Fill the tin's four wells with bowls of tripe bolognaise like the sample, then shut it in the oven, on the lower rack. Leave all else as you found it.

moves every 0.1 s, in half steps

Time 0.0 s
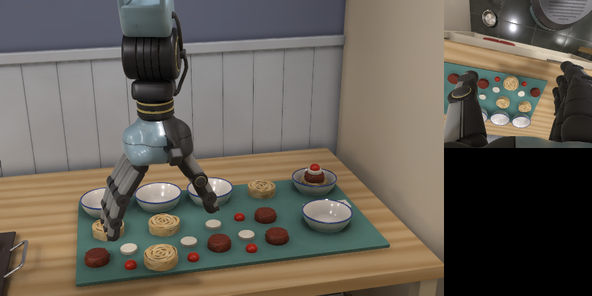C522 R473617476500600500406500466152t500408676i530590678m500590678r470590678e464439435

hold
R503492510498508501500
R506480524496520502500
R512468543495532503500
R515458558493544504500
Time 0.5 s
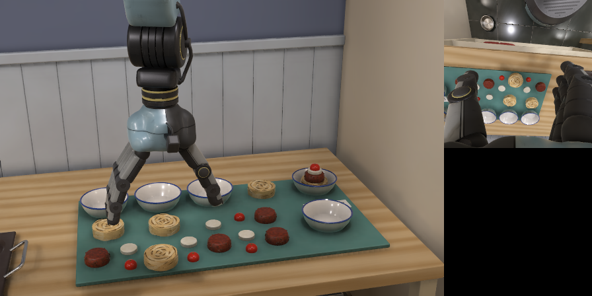C522 R475612481499600498402498481152t500408676i530590678m500590678r470590678e464439434

R518452567491550505500
R519450569489554506500
R519450569490554507500
R519448569490554507500
R519448569489554506500
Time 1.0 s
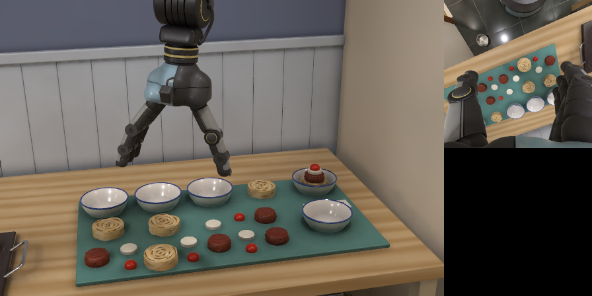C522 R479601497492599492403494524152t500408676i530590678m500590678r470590678e463440436

R519450569491554505500
R519450569491554505500
R519450569491554505500
R521450568489554506500
R519450569489554506500
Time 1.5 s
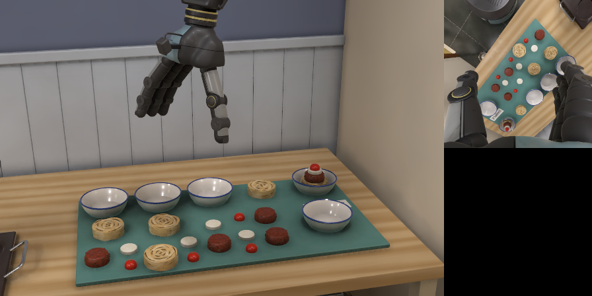C522 R484586516482598490429494570152t500408676i530590678m500590678r470590678e461444441

R521450568491554505500
R521450568491554505500
R520450566492552507500
R518454563492550507500
R517460552493542504500
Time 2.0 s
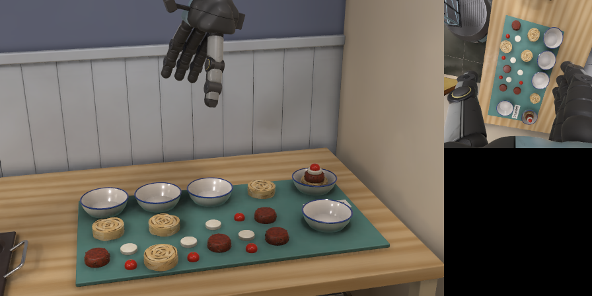C522 R489574533473596492468498595152t500408676i530590678m500590678r470590678e461452447

R512470539495532503500
R505482527497520504500
hold
R501500502500502500500
R499498498
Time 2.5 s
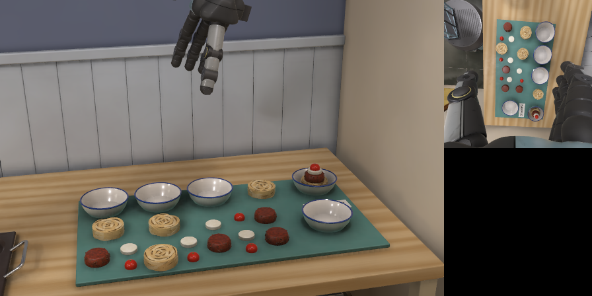C522 R490571538471595494479500598152t500408676i530590678m500590678r470590678e461456449

hold
hold
hold
R498500501
R496500500 B501500498
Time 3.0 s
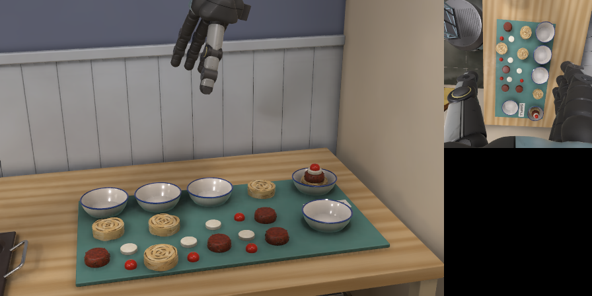C522 R489571538471596494479500598152t500408676i530590678m500590678r470590678e461455449

R495500498 B502500496
R496500497500498500500 B503500493
R492500498 B503500491
R487500498500498500500 B504500489
R481500499500498500500 B505500488
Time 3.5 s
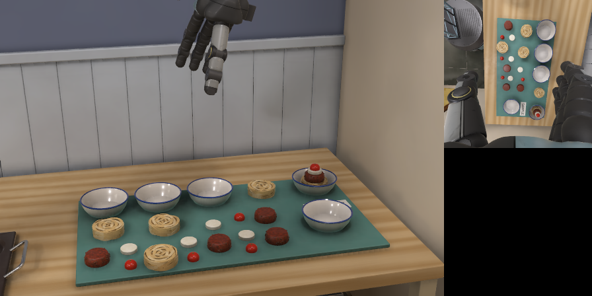C522 R492571537471596494480500598152t500408676i530590678m500590678r470590678e462454449

R477498499500496500500 B506500486
R470500500500494500500 B506500484
R468500499500494500500 B507500482
R462498502500494500500 B507500481
R458498502500494500500 B508500479
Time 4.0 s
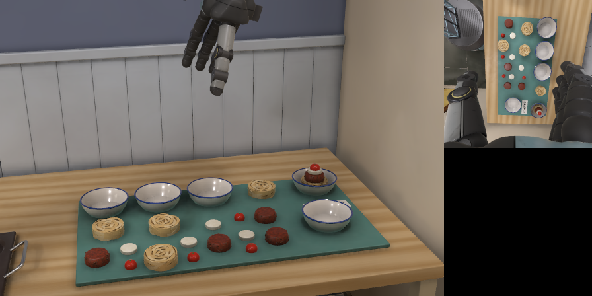C522 R495571535471596495482500598152t500408676i530590678m500590678r470590678e464452449

R452500503500492500500 B509500478
R452500503500492500500 B510500477
R446500506500492500500 B510500476
R444500505500492500500 B510500475
R443498504500490500500 B510500475
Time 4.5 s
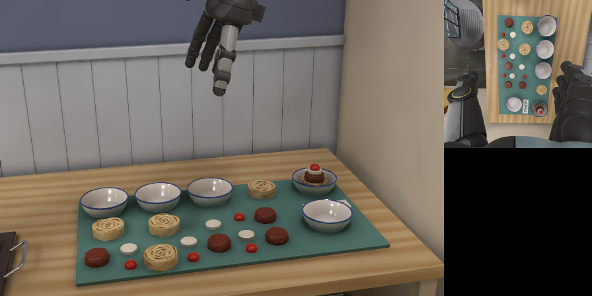C522 R497571534471596495483500599152t500408676i530590678m500590678r470590678e466448451

R441500505500490500500 B510500474
R439500508500490500500 B510500474
R436498507500490500500 B511500473
R434498508500490500500 B511500474
R434500508500490500500 B510500474
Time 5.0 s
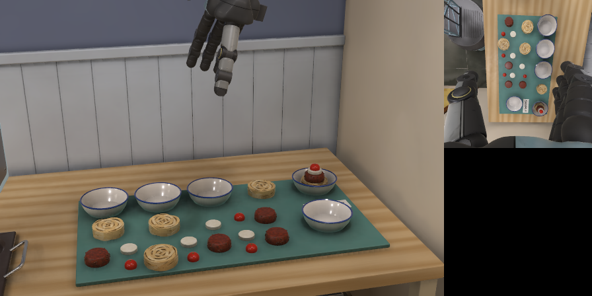C522 R497571534471596495483500599152t500408676i530590678m500590678r470590678e467444452

R437500509498490501500e467488511 B510500474
R439498508498490501500e467488511 B510500474
R437498509500490500500e470488507 B510500475
R435502510500490500500e473488505 B509500477
R439498510500490500500e474488507 B509500478
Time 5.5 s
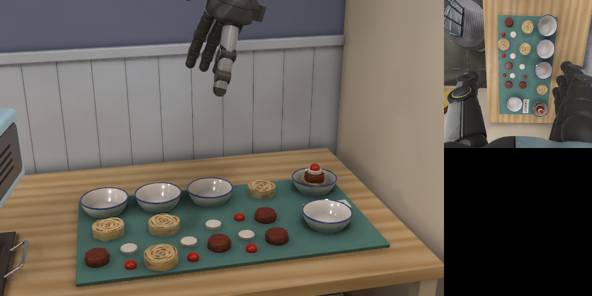C522 R497571534471596495483500599152t500408676i530590678m500590678r470590678e468441454

R439498510501490502500e474488507 B509500479
R444500510501490502500 B508500480
R446500509500492500500 B507500482
R450498509500492500500 B506500484
R453498510500492500500 B506500486
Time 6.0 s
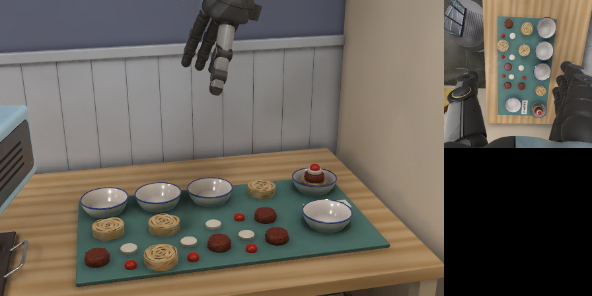C522 R494571535471596495482500598152t500408676i530590678m500590678r470590678e468438456

R459502508500494500500 B505500487
R464502508500494500500 B505500489
R469498505 B504500491
R473498508500496500500 B503500493
R475500509500496500500 B502500495
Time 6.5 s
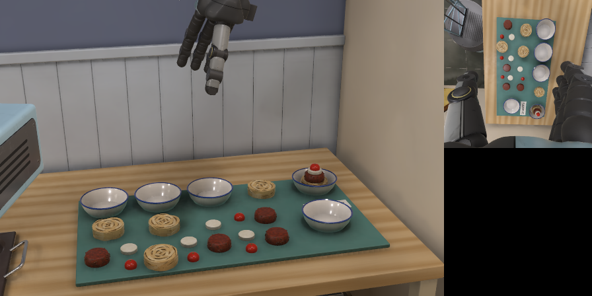C522 R492571537471596495481500598152t500408676i530590678m500590678r470590678e468437457

R479500507500496500500
R484498504
R488498504500498500500
R490500503
hold
